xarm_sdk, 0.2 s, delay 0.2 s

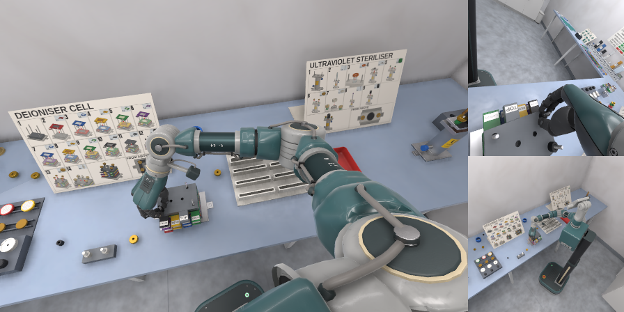R 420 51 119, 1 0 -100, -48 88 -1, 8, tips 15 35 125, 25 58 126, 6 59 125, -10 43 56, -22 42 51. Base. Head -27 55. Camera 118 -35 718, 51 -26 -82, -45 -89 0
arm.set_servo_cartesian([419.9, 51.1, 118.9, -179.6, 0.3, -151.4])
arm.set_gripper_position(74)
arm.move_thumb(14.9, 34.9, 124.8)
arm.move_index(24.6, 57.7, 125.6)
arm.move_middle(5.8, 58.7, 125.3)
arm.move_ring(-10.2, 42.9, 56.0)
arm.move_little(-21.9, 41.8, 50.8)
base.move(0.0, 0.0, 0.0)
head.move(-26.8, 55.0)

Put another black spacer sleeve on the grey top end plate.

arm.set_servo_cartesian([420.4, 50.1, 128.6, -179.7, 0.3, -150.9])
arm.set_gripper_position(177)
arm.move_thumb(15.0, 27.3, 124.6)
arm.move_index(24.5, 66.2, 125.5)
arm.move_middle(5.8, 67.1, 125.2)
arm.move_ring(-10.2, 41.9, 58.0)
arm.move_little(-21.3, 41.4, 51.1)
base.move(-0.2, -0.2, 0.0)
